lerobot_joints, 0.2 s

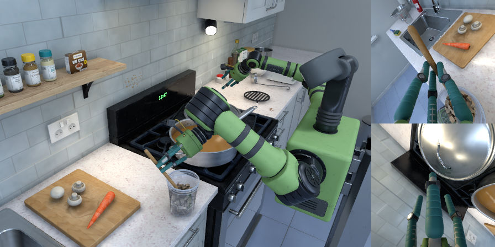R joints 126 72 -116 88 -106 63 -51, 597 -504 1171, 65 -23 -72, -68 25 -69, 61. L joints 132 19 -132 121 81 -102 -34, 475 248 1138, 43 76 -49, 87 -50 0, 19. Torso joints 771. Camera 2 886 1722, 46 -76 -47, -85 -53 3
{"right_j1.pos": 125.8, "right_j2.pos": 71.5, "right_j3.pos": -116.0, "right_j4.pos": 87.7, "right_j5.pos": -105.6, "right_j6.pos": 62.7, "right_j7.pos": -51.1, "right_grip.pos": 59, "left_j1.pos": 132.0, "left_j2.pos": 19.1, "left_j3.pos": -132.1, "left_j4.pos": 120.9, "left_j5.pos": 80.6, "left_j6.pos": -101.8, "left_j7.pos": -33.5, "left_grip.pos": 18, "t1.pos": 771.3}

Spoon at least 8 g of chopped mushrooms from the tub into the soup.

{"right_j1.pos": 125.8, "right_j2.pos": 71.5, "right_j3.pos": -116.0, "right_j4.pos": 87.7, "right_j5.pos": -105.6, "right_j6.pos": 62.8, "right_j7.pos": -51.1, "right_grip.pos": 59, "left_j1.pos": 132.0, "left_j2.pos": 26.5, "left_j3.pos": -131.4, "left_j4.pos": 119.3, "left_j5.pos": 81.1, "left_j6.pos": -96.2, "left_j7.pos": -40.2, "left_grip.pos": 0, "t1.pos": 771.2}
